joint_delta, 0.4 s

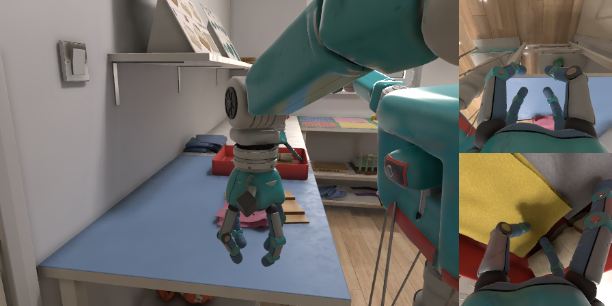R joints 99 104 -119 93 108 -62 92, 379 -606 27, 2 0 -100, -5 -100 0, 25, tips 0 -19 123, 95 0 110, 0 20 123, -96 0 108. L joints 119 67 -108 116 -68 69 105, 424 224 120, -1 1 -100, 74 67 0, 43, tips 0 29 123, 28 0 123, 0 -28 123, -28 0 123. Torso joints 297. Base. Camera 405 646 371, 12 -96 -24, -99 -13 0

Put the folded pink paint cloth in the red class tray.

R509508509503497481501499t500500500i501500498m500500500r500500500 L500500500500500500500501t500501500i500500500m500499500r500500500 B500500500
